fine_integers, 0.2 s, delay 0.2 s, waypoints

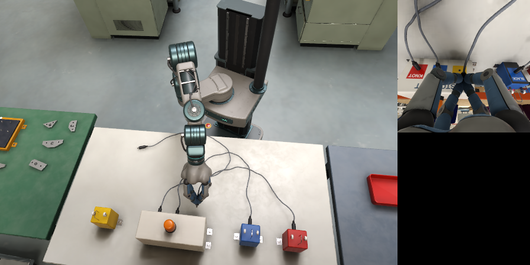R 619 208 125, 50 26 -82, 19 89 41, 3, tips 0 -16 154, 14 0 155, 0 6 157, -9 0 157. Base. Camera 849 421 1100, -42 -31 -85, -50 86 -7
61896,20769,12472,4050,25815,4865,301,0,-1552,15424,1392,0,15451,0,649,15737,-929,0,15739,0,0,0

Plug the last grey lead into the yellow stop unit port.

63679,20506,12076,4940,25592,4588,0,0,446,14226,-1707,0,13252,0,-3048,12639,2767,0,12740,18,0,6
